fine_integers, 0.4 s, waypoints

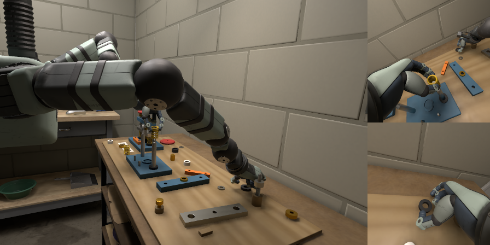R 666 -288 27, 27 45 -85, 86 -50 0, 30, tips 13 10 91, 13 69 91, 5 36 62, -9 34 55. L 428 -66 178, 6 -45 -89, -99 -13 0, 20, tips 13 -22 104, 21 -54 106, 6 -55 105, -9 -36 47. Base. Camera 146 -787 353, 47 86 -19, 88 -47 6
66567,-28802,2732,-24154,-13894,-6874,2995,1261,1025,9061,1285,6918,9138,497,3641,6228,-858,3372,5538,42788,-6646,17769,20929,-18463,5006,2008,1320,-2216,10440,2055,-5443,10555,576,-5525,10518,-884,-3575,4750,0,0,0

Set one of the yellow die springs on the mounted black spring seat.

66571,-28780,2772,-24151,-13896,-6877,2984,1254,1013,9038,1289,6913,9144,499,3642,6239,-856,3371,5548,42758,-6595,12818,20974,-18518,5006,541,1415,-3101,10237,1990,-5049,10449,550,-5049,10348,-882,-3578,4742,7,7,1
